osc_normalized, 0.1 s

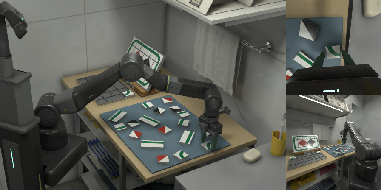R 284 -686 35, 0 0 -100, -53 -85 0, 58. Base. Camera -1330 -1089 1215, 79 36 -50, 42 -91 2

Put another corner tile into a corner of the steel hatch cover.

[0.005, 0.003, -0.011, 0.000, 0.000, 0.000, -0.06, 0.000, 0.000, 0.000]
